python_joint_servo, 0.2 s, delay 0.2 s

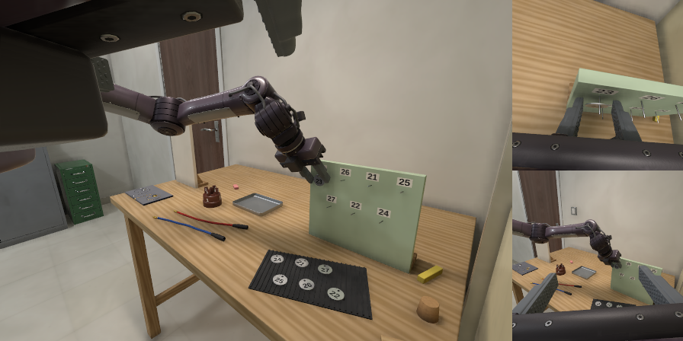R joints -7 63 26 115 -51 46 -127, 461 -230 407, 32 95 -7, 94 -31 12, 110. L joints 64 25 -56 69 -62 -60 -38, 719 183 188, 61 22 -76, 58 -78 24, 38. Torso joints 766. Camera 486 -382 377, 12 96 -27, 99 -13 -3
right.servo_j([-0.130, 1.103, 0.447, 2.002, -0.896, 0.795, -2.210])
right.gripper.move(0.110)
left.servo_j([1.117, 0.432, -0.973, 1.206, -1.081, -1.053, -0.666])
left.gripper.move(0.038)
torso.move(0.766)

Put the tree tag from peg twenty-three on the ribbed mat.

left.servo_j([1.117, 0.431, -0.969, 1.204, -1.084, -1.050, -0.665])
left.gripper.move(0.032)
